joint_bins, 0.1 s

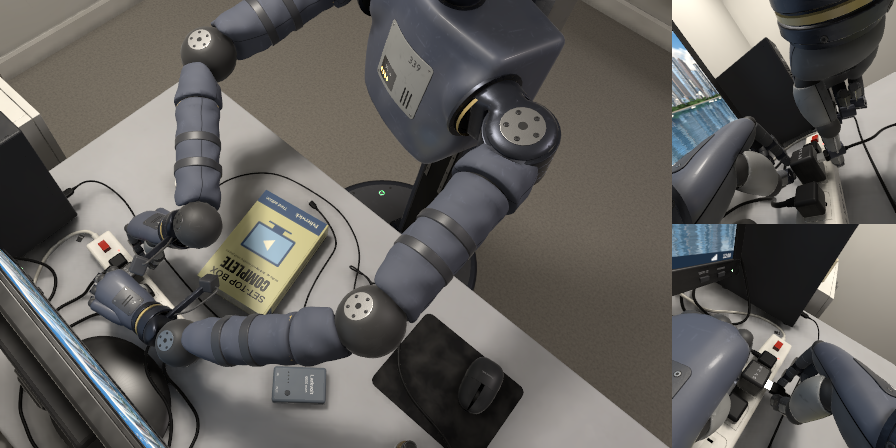R joints 74 -1 -92 66 41 -102 137, 615 4 59, 21 6 -98, 41 -91 3, 3, tips 16 34 125, 16 59 126, 7 45 63, -10 43 56, -22 42 51. L joints 79 25 -113 58 18 30 72, 677 33 64, 18 -53 -83, -44 71 -55, 0, tips 15 -37 125, 16 -56 126, 6 -43 74, -10 -40 66, -21 -39 59. Torso joints 620. Base. Camera 565 522 1028, -27 -40 -88, -89 45 7

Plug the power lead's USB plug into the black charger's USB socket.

128 126 127 126 127 127 129 0 128 128 128 128 128 128 128 128 128 128 128 128 128 128 128 128 128 128 128 128 128 128 0 128 128 128 128 128 128 128 128 128 128 128 128 128 128 128 128 128 128 128
